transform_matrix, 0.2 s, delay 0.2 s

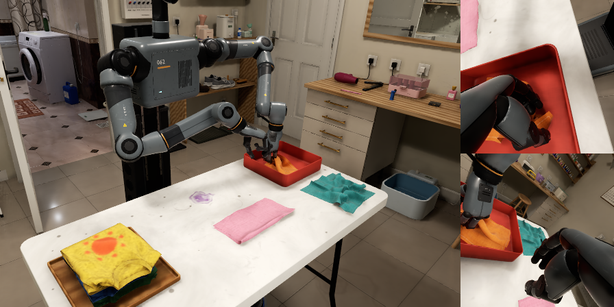R 475 110 163, 15 11 -98, 61 77 18, 30, tips 17 24 124, 26 70 125, 6 70 125, -13 40 66. L 366 349 43, -19 47 -86, -31 81 50, 36, tips 16 -21 124, 26 -73 125, 6 -73 124, -13 -40 66. Base. Camera 1191 -862 735, -60 68 -43, 74 67 4
right matrix: -0.778 0.609 0.153 0.475 0.626 0.772 0.110 0.110 -0.051 0.181 -0.982 0.163; gripper: 0.030; thumb: 0.017 0.024 0.124; index: 0.026 0.070 0.125; middle: 0.006 0.070 0.125; ring: -0.013 0.040 0.066
left matrix: -0.933 -0.305 -0.192 0.366 -0.361 0.808 0.467 0.349 0.013 0.504 -0.863 0.043; gripper: 0.036; thumb: 0.016 -0.021 0.124; index: 0.026 -0.073 0.125; middle: 0.006 -0.073 0.124; ring: -0.013 -0.040 0.066
base: 0.000 0.000 0.000

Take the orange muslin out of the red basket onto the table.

right matrix: -0.779 0.609 0.153 0.475 0.626 0.772 0.110 0.111 -0.051 0.181 -0.982 0.163; index: 0.025 0.069 0.125
left matrix: -0.933 -0.307 -0.189 0.365 -0.360 0.809 0.465 0.352 0.011 0.502 -0.865 0.034; gripper: 0.029; thumb: 0.017 -0.026 0.123; index: 0.026 -0.069 0.124; middle: 0.006 -0.070 0.124; ring: -0.013 -0.040 0.065
